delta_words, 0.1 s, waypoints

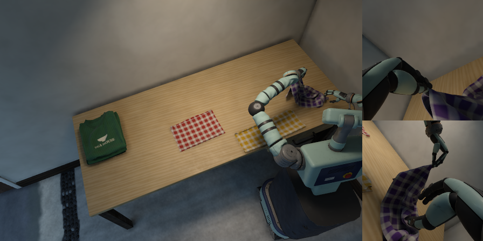R 814 1430 952, -29 91 30, -63 -42 65, 38, tips 12 14 105, 18 65 105, 4 65 105. L 659 1357 1086, 31 91 26, -62 41 -67, 0, tips 10 -39 104, 18 -39 104, 3 -42 107. Base. Camera 2394, -8 86 50, 100 9 0

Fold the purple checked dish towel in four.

R left 12 up 8 away 4 tipaway 0 open 1t500500500m500500500 L left 16 up 16 away 4 tipnear 2 ccw 11t507470483i496520488m501515491 B501499500
